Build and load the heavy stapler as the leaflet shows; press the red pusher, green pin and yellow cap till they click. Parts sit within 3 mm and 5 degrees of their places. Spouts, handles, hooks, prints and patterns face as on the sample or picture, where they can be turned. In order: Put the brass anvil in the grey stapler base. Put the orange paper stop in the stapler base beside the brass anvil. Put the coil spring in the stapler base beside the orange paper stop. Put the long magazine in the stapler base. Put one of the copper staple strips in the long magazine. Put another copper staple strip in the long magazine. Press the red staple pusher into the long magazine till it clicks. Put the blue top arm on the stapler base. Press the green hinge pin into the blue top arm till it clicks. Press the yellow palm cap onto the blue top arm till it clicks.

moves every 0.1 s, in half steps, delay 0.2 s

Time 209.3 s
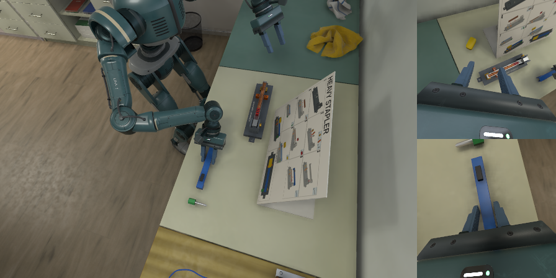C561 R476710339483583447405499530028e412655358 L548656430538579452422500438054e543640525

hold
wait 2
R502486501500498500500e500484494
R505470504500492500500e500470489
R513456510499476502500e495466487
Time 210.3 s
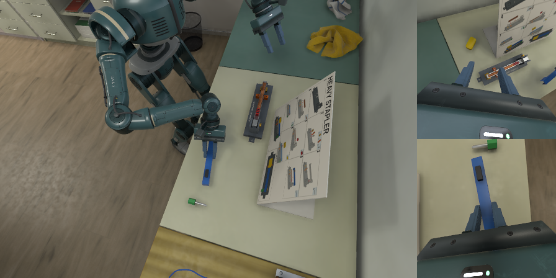C561 R480701342492583445401497510024e411650355 L548656430538579452422500438054e543640525

R538472533498442504500
R539478536498444504500
R541480536498444504500
R540484540498442504500
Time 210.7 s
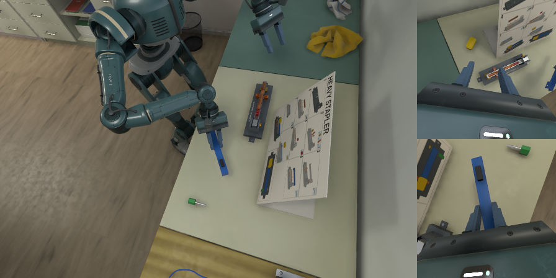C561 R487695348513583446405494469024e410646354 L548656430538579452422500438054e543640525

R538486539497442503500
R540486540497442503500e497486497
R540488540497444503500e502484496
R539490542497444501500
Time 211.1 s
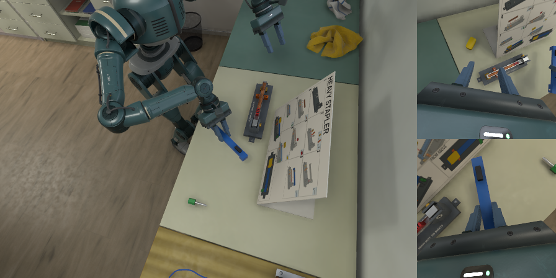C561 R496692356532583454426491433024e409644353 L548656430538579452422500438054e543640525

R538492544497442501500
R538490544496442500500
R538492544495442502500
R538494544495444502500
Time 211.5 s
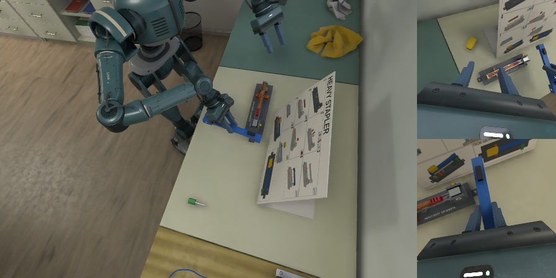C561 R504690365547583469460489409024e409641353 L548656430538579452422500438054e543640525

R538494544496444500500
R537494546496442498500
R536496545496442498500
R536496545496442498500
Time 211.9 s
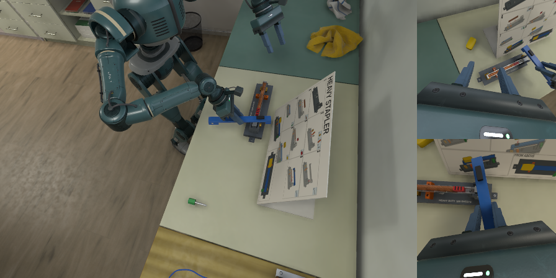C561 R512689374555583488500485401024e412641353 L548656430538579452422500438054e543640524

R534496544494442498500
R533496546494442498500
R534500544494444498500
R534500544497442497500
